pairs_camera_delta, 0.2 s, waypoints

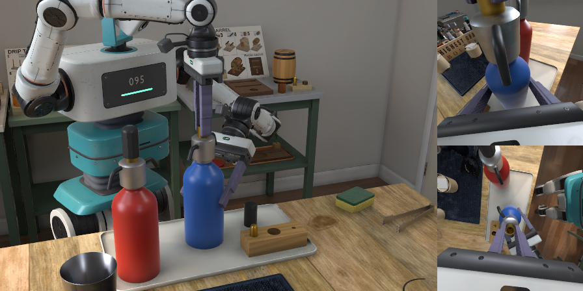R -34 -40 1184, 0 93 38, -33 -35 87, 25. L -35 121 1250, -40 82 -40, -86 -19 47, 95. Base. Camera 700, 0 -93 -37

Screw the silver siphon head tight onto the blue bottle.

R: position x=+0 y=+0 z=+0 rotation rx=+0.0 ry=+5.1 rz=+2.1 grip=+11 | L: position x=+0 y=+0 z=+0 rotation rx=-0.1 ry=-0.1 rz=+0.1 grip=-11 | base forward=+0 left=+0 turn_left=+0.0
